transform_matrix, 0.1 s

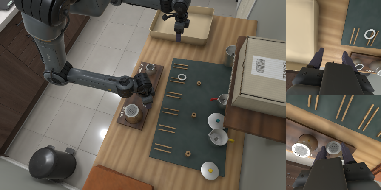R 239 -206 105, -1 -1 -100, 59 -80 0, 50. L 298 237 163, 0 0 -100, 1 -100 0, 62. Base. Camera 454 -540 970, -26 38 -89, 93 34 -13
right matrix: 0.804 0.594 -0.008 0.239 0.594 -0.804 -0.009 -0.206 -0.011 0.003 -1.000 0.105; gripper: 0.050
left matrix: 1.000 0.011 0.000 0.298 0.011 -1.000 -0.005 0.237 0.000 0.005 -1.000 0.163; gripper: 0.062
base: 0.000 0.000 0.000

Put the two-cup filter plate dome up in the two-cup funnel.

right matrix: 0.804 0.595 -0.008 0.225 0.595 -0.804 -0.003 -0.146 -0.009 -0.002 -1.000 0.107; gripper: 0.047
left matrix: 1.000 0.011 0.002 0.307 0.011 -1.000 0.001 0.248 0.002 -0.001 -1.000 0.168
